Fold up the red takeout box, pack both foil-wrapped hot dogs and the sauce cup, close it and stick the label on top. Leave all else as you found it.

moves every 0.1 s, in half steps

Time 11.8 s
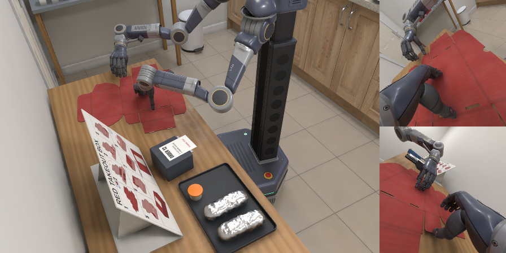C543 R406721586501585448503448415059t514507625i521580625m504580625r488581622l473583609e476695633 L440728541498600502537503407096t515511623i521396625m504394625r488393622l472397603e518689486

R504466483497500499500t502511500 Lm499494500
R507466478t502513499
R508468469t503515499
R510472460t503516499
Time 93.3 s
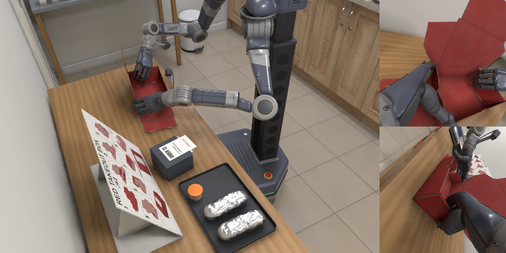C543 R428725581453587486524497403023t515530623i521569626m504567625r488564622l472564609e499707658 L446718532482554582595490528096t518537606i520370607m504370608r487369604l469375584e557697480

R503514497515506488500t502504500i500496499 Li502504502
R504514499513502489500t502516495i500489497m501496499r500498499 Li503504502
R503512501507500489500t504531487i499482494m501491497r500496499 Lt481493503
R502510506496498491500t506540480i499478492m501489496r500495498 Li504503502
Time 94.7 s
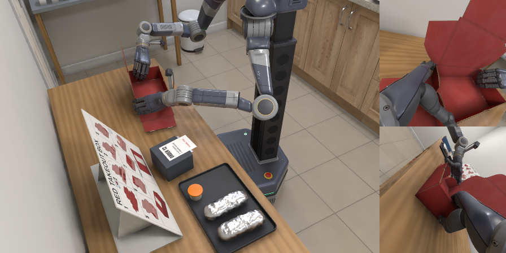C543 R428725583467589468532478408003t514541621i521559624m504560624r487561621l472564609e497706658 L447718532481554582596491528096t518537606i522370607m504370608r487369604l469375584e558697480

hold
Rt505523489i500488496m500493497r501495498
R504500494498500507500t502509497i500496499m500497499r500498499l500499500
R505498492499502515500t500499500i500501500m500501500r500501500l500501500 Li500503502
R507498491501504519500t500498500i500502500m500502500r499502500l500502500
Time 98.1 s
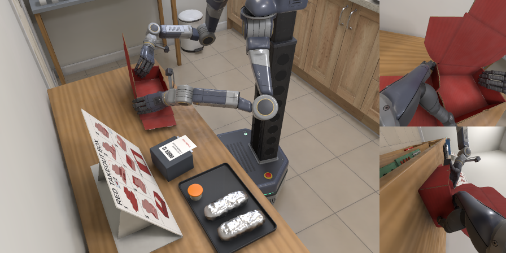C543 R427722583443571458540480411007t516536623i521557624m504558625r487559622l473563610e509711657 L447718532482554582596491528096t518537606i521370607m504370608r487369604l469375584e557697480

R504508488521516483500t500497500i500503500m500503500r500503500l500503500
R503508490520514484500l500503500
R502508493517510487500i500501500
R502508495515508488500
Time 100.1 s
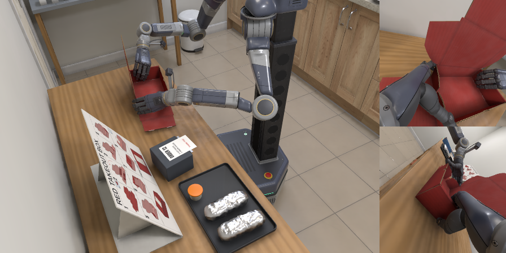C543 R429726583467589467533478408003t516534623i522552624m505552625r488553622l473556610e497705659 L447718532482554582596491528096t517537606i522370607m504370608r487369604l469375584e557697480

Rm500489494
hold
Ri497479489
Rt503531486i498483492m499491495r500494497l501495499 Li499501501
Rt501513496i499493497m499496498r500498499l500498500 Li499501500
Rt500499500i501501500m500501500r500501500l500501500
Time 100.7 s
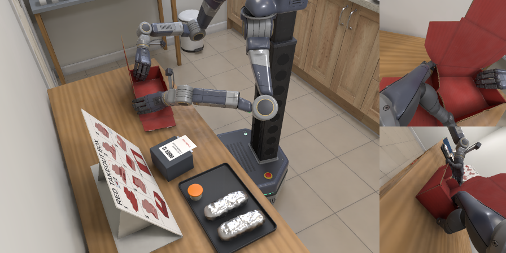C543 R429726583468589468533479408005t515533623i521552625m504553625r487554622l473556610e496705659 L447718532481554582596491528096t517537606i521371607m504370608r487369604l469375584e557697480

Rt500498500i501502500m501502500r500502500l501501499 Li499501500
R497498503t500497500i501503500m501503500r500503500l501501499
Rt500496500i500504500m501504500r500504500l501501499
Rt500496501i500509500m500508500r500509500l499507500 Li499500500
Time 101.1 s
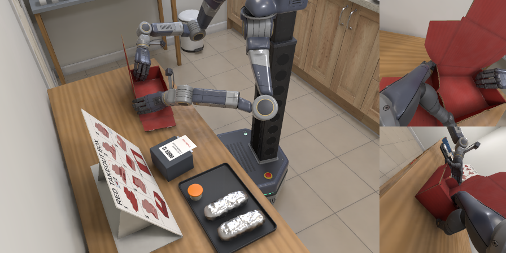C543 R428726583467589467532478408012t516529623i522556625m506557625r487558622l475559610e497705659 L447718532482554582596491528096t517537606i521371607m504370608r487369604l469375584e557697480

Rt500499501m499507500r500507499l499507499 Li500499500
Rt500502501i499505500l499507499
Rl499504500
Rl499501500
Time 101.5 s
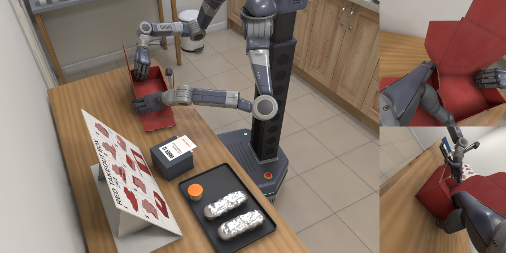C543 R428726583467589467532478408018t516530625i521563625m505563625r487564621l473567609e497705659 L447718532482554582596491528096t517537606i521370607m504370608r487369604l470375584e557697480

hold
R502500499499500503500
R501494497502504512500t499500500l500499500 Lt481491504
R501486497505508524500
R501480497505512530500
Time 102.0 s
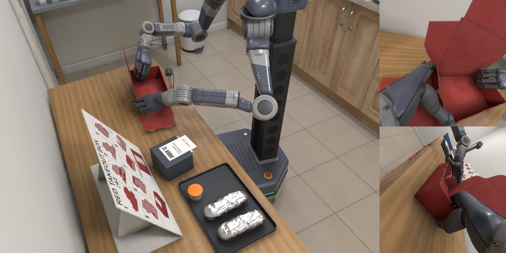C543 R428724583458586469531482407018t515530625i521563625m505563625r487564621l473566609e500707659 L447718532482554582596491527096t517537606i521370607m504370608r487369604l470375584e557697480

R500480496506512532500t500497500i500503500m499503500r500503500l500503500
R500472496509512529500t500489500i500512500m499511500r500511500l500512500e526510496
R501462497509510524500t500484500i500516500m500516500r500515500l500513500e511502502
R504454499508506503500l500511500 Li500501500
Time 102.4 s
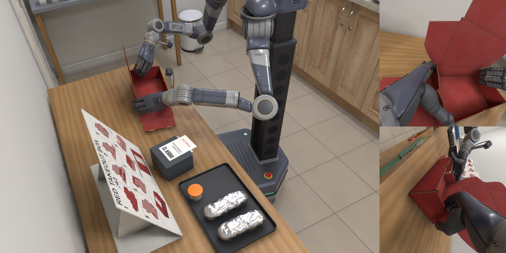C543 R427717582438576478525493404036t515522625i521573625m504573625r487573621l473575609e506710658 L447718532482554582596491528096t517537606i521370607m504370608r487369604l470375584e557697480

R505450502507502478500l500507500
R503446503507498467500m500502500
R505446502505498468500
R514432503503498475500
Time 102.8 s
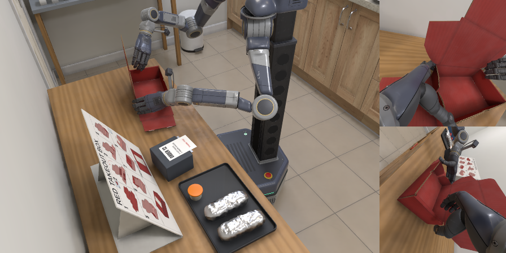C543 R429706583454587483524493403050t515514625i521579625m504579625r487579621l473582609e491700661 L446718532482554582596491528096t517537606i521370607m504370608r487369604l470376584e557697480

R522420507502498482500t500498500i500503500m500502500r500503500l500502500
R516444515493496481500t500489500i500511500m500511500r500511500l500510499 Li501500500
R505476526483496479500t500481500i500518500m500519500r500519500l499516496
R499494532481496477500t500480500i500517501m500520500l499516494
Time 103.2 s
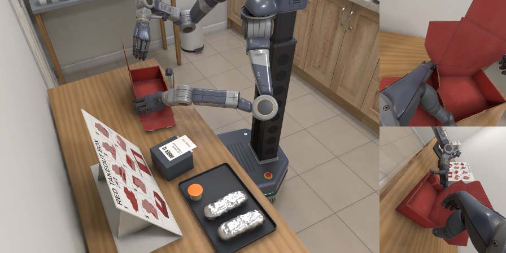C543 R432695586468592477525485404070t515505625i521589626m504589626r487590622l472592608e485695663 L447718532482554582596491528096t517537606i521370607m504370608r487369604l470376584e557697480

R498496533479494478500r500511500
R496498534478494476500i500506499r500507500
R493500537478494476500r500504500
R488504543481494477500
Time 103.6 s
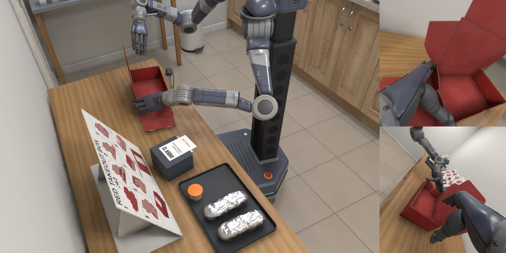C543 R432694594486591461525465410094t515492624i521599626m504602625r487602622l473598605e487696664 L447718532482554582596491528096t517537606i522370607m504370608r487369604l470376584e557697480

R485506546481494477500i500503499e500494511 Li499500500
R480508550479494478500e495490510
R476512554479496478500e489488506
R475514552481496477500e484484504
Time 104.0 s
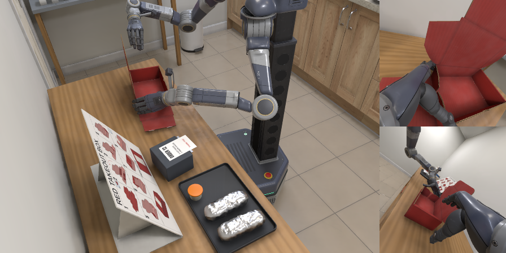C543 R428696604503584446521447418094t515492624i521599626m504602625r487603621l473598605e486695666 L447718532482554582596491528096t517537606i521370606m504370608r487369604l470376584e557697480

R476512550481494477500
R487508533488496485500 Lt481491505
hold
hold
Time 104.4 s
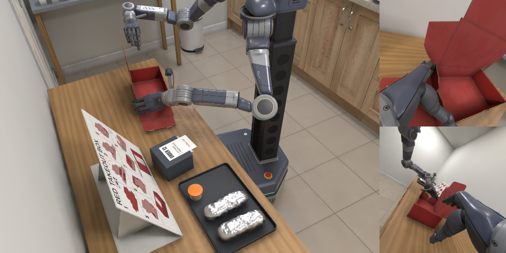C543 R425697611514578439516437424094t515492624i521599626m504602625r487603621l473598605e483692666 L447718532482554582596491527096t517536607i521370606m504370608r487369604l470376584e557697480

R501500497 Lt481491504
Li501500501
R503500484500500500500
R505500468
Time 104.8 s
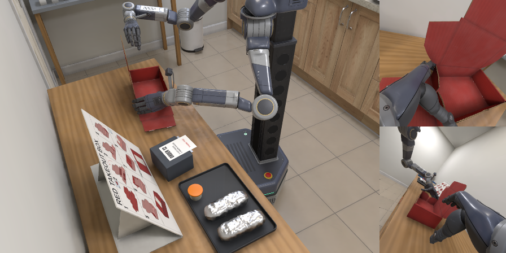C543 R426697610514578439516437424094t515492624i521599626m504602625r487603621l473598605e483692666 L447718532482554582596491527096t517536606i521369607m504370608r487369604l470376584e557697480

R507500461497498499500 Li500501501
R507498461 Lt481491504
R509498462497500499500
R509500462496500500500 Li500501500
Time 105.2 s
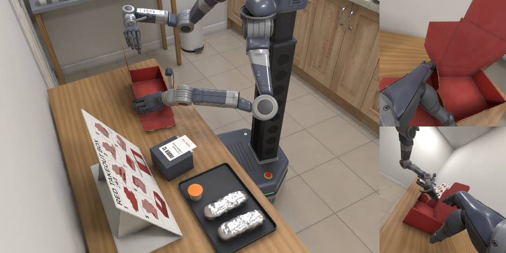C543 R427697601515577438517436425094t515492624i521599626m504602625r487603621l473598605e484695662 L447718532482554582596491528096t517537606i521370607m504370608r487369604l470376584e557697480

R507500463 Li500502500
R507500461
R507500463498498501500e499504492
R507502463496498500500e502506493
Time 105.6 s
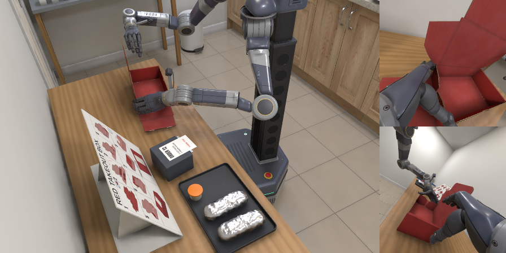C543 R429697593515576437517435426094t515492624i521599626m504602625r487603621l473598605e484696660 L447718532482554582596491528096t517537606i521371607m504370608r487369604l470376584e557697480

R508512465
R508522469 Li500500501
R508528476
R507532478 Lt481492503
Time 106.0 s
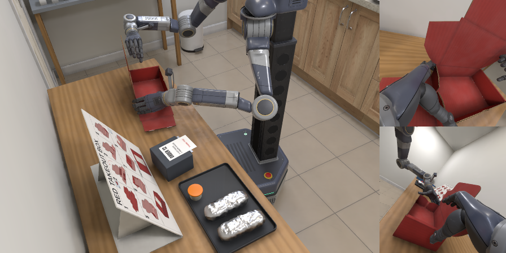C543 R430701587516575436517434427094t515492624i521599626m504602625r487603621l473598605e485699657 L447718532482554582596491527096t517537606i521370607m504370608r487369604l470376584e557697480

R507532478
R507530478
R507522474
R508514469t500501500i500502499m500499500r500499500l499503499
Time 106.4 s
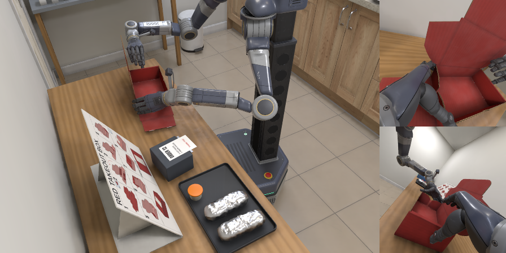C543 R432708581516575436517434427094t515492624i521599626m504602625r487603621l473598605e487701654 L447718532482554582596491528096t517537606i521370607m504370608r487369604l470376584e557697480

R507510478t500504501i500503499
R503510492t500502500m500498500r500497500l500501500
Rt500506501i500503499 Lt481491504
R499504503t500516502i500497501m500496500r500496500l500497502
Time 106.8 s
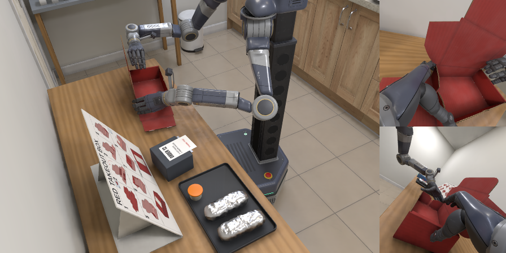C543 R433710579516575436517434427089t515495625i521598626m504601625r487600621l472599605e487702653 L447718532481554582596491528096t517537606i521370607m504370608r487369604l470376584e557697480

Rt500502500i500501499
R501502502t500496499i500499499m500495500r500496500l500497501 Li500501500
R501504502t500501500i500504499m500499500r500498500l500499500
R501504502t501506501i500504499m500499500r500498500l500499500
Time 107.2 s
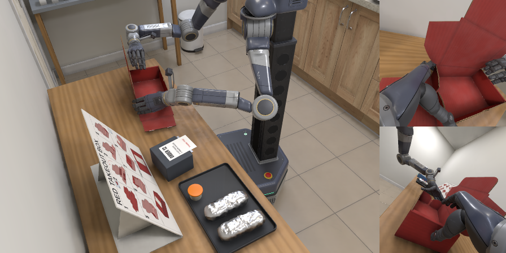C543 R432710579516575436517434427084t515497625i521594627m504596625r487597621l472596606e487702653 L447718532481554582596491528096t517537606i521370607m504370608r487369604l470376584e557697480

R499504503t501509501i500504499m500499500
R499504503t500498499i500504499m500498500r500497500l500495502
R501506502501500502500t500494499i500495499m500495500r500494500
R505512502503500501500i500491499m500495500l500494503
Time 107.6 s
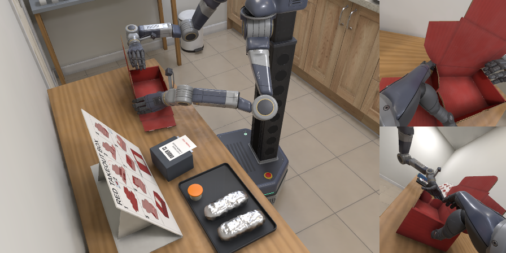C543 R432712580515575436517434427082t515499625i521599626m504594625r487593621l472593608e488702653 L447718532482554582596491528096t517537606i521371607m504370608r487369604l470376584e557697480

R503512503507500502500m500495500r500494500
R501508502509500501500i501491499m500495500r500495500l500494501 Li500500501
R499504503509500501500i500496500m500495500r500495500
R501504502510500503500i500495500m500495500r500495500l500496500
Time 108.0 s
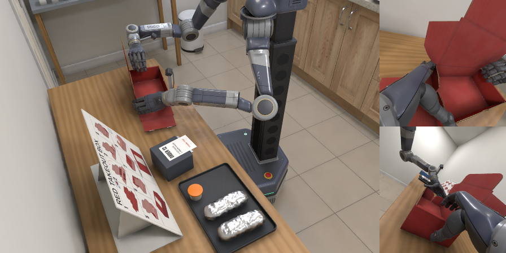C543 R433714581515579440518438423077t515495625i521586625m504588625r487586621l473586609e488702654 L447718532482554582596491528096t517537606i521370607m504370608r487369604l470376584e557697480

R501504502510500503500i500495500m500495500r500495500l500498500
R501504502508500503500m500495500l500498500
R500504500508500503500t500504501i500499500m500499500l500498500e497492508 Li500501500
R500502496510500503500t500517501i500494499m500497499r500498500l500498500
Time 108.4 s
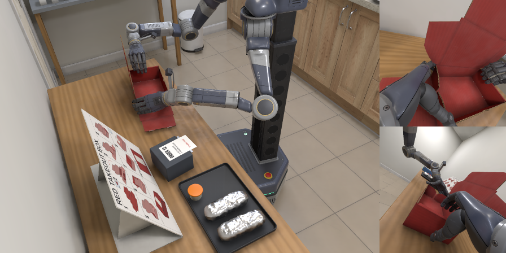C543 R432715581513583445519444420071t515496625i521582625m504582625r487582621l473583609e487701655 L447718532481554582596491528096t517537606i521370607m504370608r487369604l470376584e557697480

R502502495511502513500t500505500i500497500m500497500
R502502493514502527500t500507499i500496500m500495500r500497500l500498500
R502504495515502533500t500504499
R500508496515504535500t500508499i500498500m500497500r500497500l500497500
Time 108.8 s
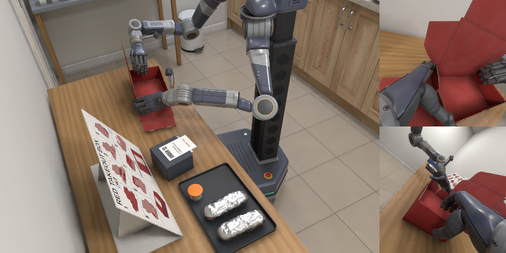C543 R432716580498589454527456414056t515507625i521578625m504578625r487579621l473581609e489702656 L447718532482554582596491528096t517537606i521370607m504370608r487369604l470376584e557697480

R500510496515504535500t500510499
R499510496516506532500t500506500i500495500m500497500r500497500l500497500
R498512494516508532500t500502500i500498500
R498512494515510533500t500505500i500497500m500497500r500497500l500497500
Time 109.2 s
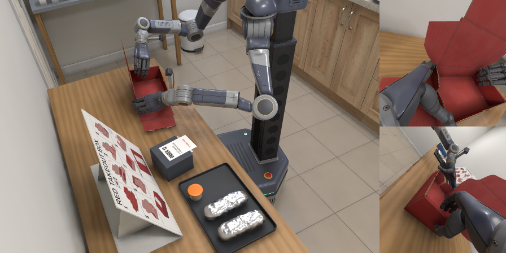C543 R431718580472590466531475408045t515515624i521574625m504575625r487576621l473578609e494705657 L447718532482554582596491528096t517537606i521370607m504370608r487369604l470376584e557697480

R497512497513510534500
R495512498513510534500t500505500i500497500m500497500r500496500l500496500e535520497
R495514498511510534500t500504500e541522495
R497512499506510534500t500507499i500497500r500496500l500496500 Li499500501
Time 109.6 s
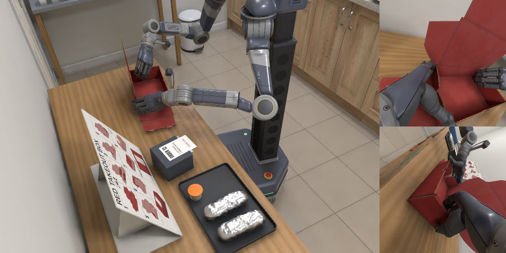C543 R428721580448582477528491404037t515520624i521572625m504572625r487572621l473574609e502709656 L447718532482554582596491528096t517537606i521370607m504370608r487369604l470376584e557697480

R498510501504510533500t501519496i500491498m500495499
R496510501502508529500t500504500i500496500m500495500r500495500l500495500
R498506501503506518500t500496501i500497501r500495500l500495500
R500504500505506507500i500499501m500496500r500495500l500495500
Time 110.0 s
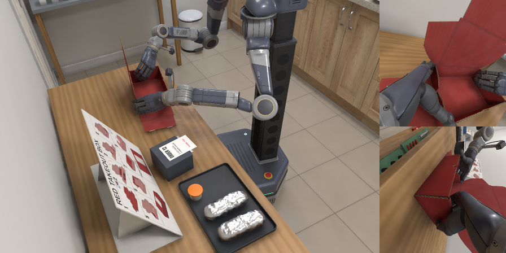C543 R427722580431570482523499403026t515526624i521566625m504567625r487567621l473569609e513714651 L447718532481554582596491528096t517537606i520369607m504370608r487369604l470376584e557697480

R499504503505508502500i500496500m500496500r500495500l500495500 Lt480491504i501502501
R499502503505506502500i500494500m500496500r500495500l500495500
R501500502504504500500m500496500r500495500l500495500 Li501502500
R501500502i500495500m500496500r500495500l500495500 Li501501500
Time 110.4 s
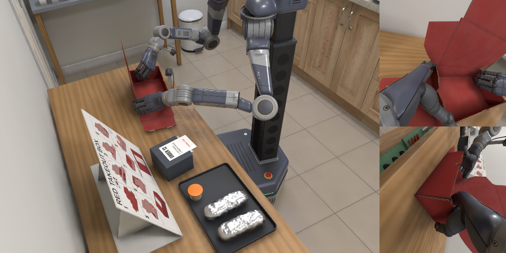C543 R427723581429569488519503402026t515521625i521561626m504563625r487561621l473563609e514714650 L447718532481554582596491528096t517537606i521370607m504370608r487369604l470376584e557697480

R501500504495494498500i500494500m500496500r500495500l500495500
R500498506490488497500m500496500r500495500l500495500
R499496509484484497500i500495500m500496500r500495500l500495500
R501494508479480495500i500494500m500496500r500495500l500495500
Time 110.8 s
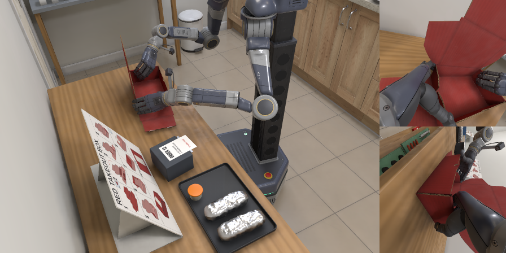C543 R427722582431569478526495404021t515521625i521555626m504558625r487555622l473557609e514714652 L447718532482554582596491528096t517537606i521371607m504370608r487369604l470376584e557697480

R500494511479478495500m500496500r500499500l500496500
R498496511479476495500m500496500r500500499
R498496511477476496500i500498499m500496500l500499500
R496496512477476496500t500512498i500492497m500499499r500498499l500498499
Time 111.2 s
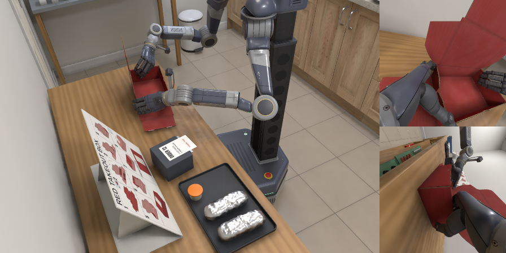C543 R428721582440566455543479412017t515521625i521553626m504553625r487555621l473554610e511713655 L447718532482554582596491528096t517537606i521371607m504370608r487369604l470376584e557697480

R495496508484486497500t502525494i499486494m500497497 Li500500501
R495496508493496498500t503537487i498479491m500494496r501497499l500498499
Rt505540481i497476488m500492495r501496498
Li499500500
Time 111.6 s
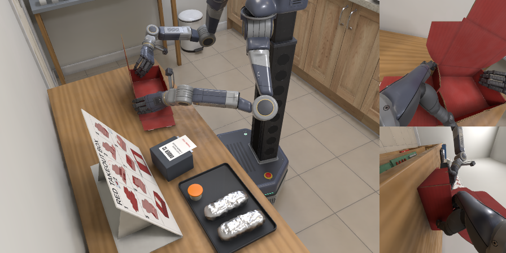C543 R427721582443564448546473416006t514528624i521548625m504550623r488552620l473552609e510712655 L447718532481554582596491528096t518536607i522370607m504370608r487369604l470376584e557697480

Rt506539481m500495497
R500498506t505532487i498483492m501496498r500498499 Lt480492503
R501500504504500494500t502513497i499493497m500498499r500499500
R501502502515508490500t500499500i500501500m500501500r500501500l500501500
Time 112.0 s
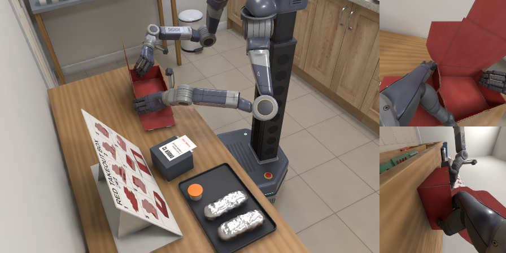C543 R427721582442566452544476414005t514529623i521549625m504550623r488552620l472552609e510712655 L447718533481554582595491528096t518536607i521370607m504370608r487369604l470376584e557698480

R503504497520512484500t500497500i500502500m500502500r500502500l500502500e480488514 Lt480492502
R503508490523514481500t500496500i500503500m500503500r500503500 Li501500500
R501510491520512484500t500496500i500504500m500504500r500505500l500505500
R502508493517510487500i500513500m500508501r500508501l500510500 Lt480493502
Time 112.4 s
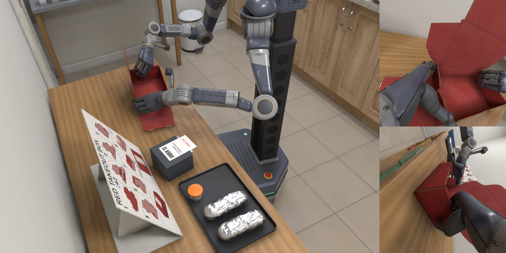C543 R427723582446578469532486406013t514525624i521552625m504554623r488555620l472555609e505710657 L446718533481554582596491528096t517536606i521370607m504370608r487369604l470376584e557697480

R502506495515508490500t501500500i500511500m500508501r500508501
R500506496514508491500t501503501m500507502l500508500
R500508496514508491500t501506501
R500508496515506490500r500501500
